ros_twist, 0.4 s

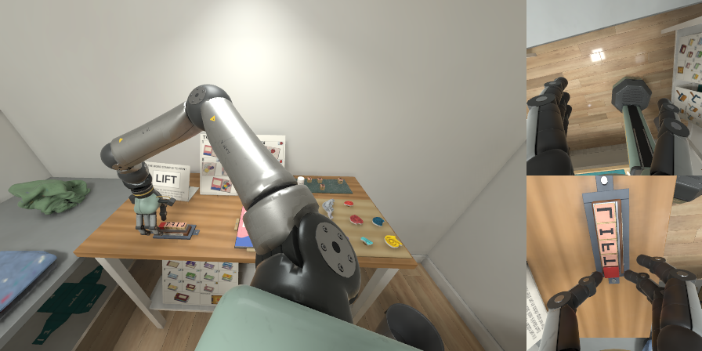R 598 -390 59, 1 -3 -100, -29 96 -4, 31, tips 0 -26 145, 23 41 147, 0 22 146, -23 41 147. L 552 278 264, 0 0 -100, 0 -100 0, 126, tips 0 76 145, 23 -74 147, 0 -74 147, -23 -74 147. Base. Head -71 33. Camera 84 -85 567, 27 -79 -55, -95 -32 0

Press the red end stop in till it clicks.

right_twist: {linear: {x: -0.015, y: 0.048, z: 0.010}, angular: {x: 0.00, y: 0.00, z: 0.00}}
right_gripper: {position: 0.031}
right_thumb: {thumb_x: 0.000, thumb_y: 0.000, thumb_z: 0.000}
right_index: {index_x: 0.000, index_y: 0.000, index_z: 0.000}
right_middle: {middle_x: 0.000, middle_y: 0.000, middle_z: 0.000}
right_ring: {ring_x: 0.000, ring_y: 0.000, ring_z: 0.000}
left_twist: {linear: {x: 0.000, y: 0.000, z: 0.000}, angular: {x: 0.00, y: 0.00, z: 0.00}}
left_gripper: {position: 0.126}
left_thumb: {thumb_x: 0.000, thumb_y: 0.000, thumb_z: 0.000}
left_index: {index_x: 0.000, index_y: 0.000, index_z: 0.000}
left_middle: {middle_x: 0.000, middle_y: 0.000, middle_z: 0.000}
left_ring: {ring_x: 0.000, ring_y: 0.000, ring_z: 0.000}
cmd_vel: {linear: {x: 0.000, y: 0.000}, angular: {z: 0.000}}
head: {pan: 0.00, tilt: 0.00}
